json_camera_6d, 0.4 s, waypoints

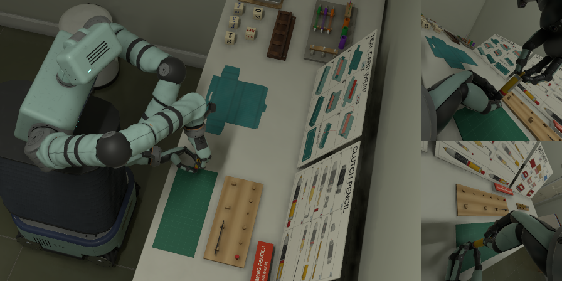R -33 56 1929, -17 42 89, 41 85 -32, 2, tips 13 33 103, 18 45 105, 3 49 105. L -50 85 1994, 75 63 -17, -64 64 -43, 10, tips 12 -27 104, 17 -50 105, 3 -50 104. Base. Camera 1777, 2 -53 -84
{"right": {"position": [-0.033, 0.056, 1.929], "rotation": [0.894, -0.316, 0.317, 0.414, 0.851, -0.322], "gripper": 0.002, "thumb": [0.013, 0.033, 0.103], "index": [0.018, 0.045, 0.105], "middle": [0.003, 0.049, 0.105]}, "left": {"position": [-0.050, 0.085, 1.994], "rotation": [0.159, -0.433, -0.887, -0.637, 0.642, -0.427], "gripper": 0.010, "thumb": [0.012, -0.027, 0.104], "index": [0.017, -0.050, 0.105], "middle": [0.003, -0.050, 0.104]}, "base": [0.000, 0.000, 0.000]}

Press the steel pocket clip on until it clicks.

{"right": {"position": [-0.033, 0.060, 1.934], "rotation": [0.894, -0.314, 0.320, 0.414, 0.852, -0.321], "gripper": 0.024, "thumb": [0.013, 0.020, 0.105], "index": [0.018, 0.056, 0.105], "middle": [0.003, 0.056, 0.105]}, "left": {"position": [-0.049, 0.086, 1.995], "rotation": [0.159, -0.432, -0.888, -0.637, 0.642, -0.427], "gripper": 0.000, "thumb": [0.013, -0.049, 0.096], "index": [0.017, -0.035, 0.099], "middle": [0.004, -0.043, 0.101]}, "base": [0.000, 0.000, 0.000]}
